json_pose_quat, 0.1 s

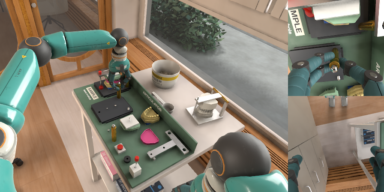R 436 -55 1081, 0 0 -100, 0 100 0, 126, tips 0 -75 146, 12 74 147, -12 74 147. L 484 583 955, 0 0 -100, 100 -2 0, 6, tips 0 12 144, 12 -11 146, -12 -11 145. Camera 238 -143 1553, 35 68 -65, 91 -40 7
{"right": {"position": [0.436, -0.055, 1.081], "rotation": [0.001, 0.000, 1.000, 0.000], "gripper": 0.126, "thumb": [0.000, -0.075, 0.146], "index": [0.012, 0.074, 0.147], "middle": [-0.012, 0.074, 0.147]}, "left": {"position": [0.484, 0.583, 0.955], "rotation": [0.000, -0.715, -0.699, 0.000], "gripper": 0.006, "thumb": [0.000, 0.012, 0.144], "index": [0.012, -0.011, 0.146], "middle": [-0.012, -0.011, 0.145]}}

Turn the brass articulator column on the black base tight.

{"left": {"position": [0.483, 0.580, 0.955], "rotation": [0.000, -0.858, -0.514, 0.000], "gripper": 0.000, "thumb": [0.000, -0.013, 0.130], "index": [0.012, 0.009, 0.137], "middle": [-0.012, 0.007, 0.137]}}
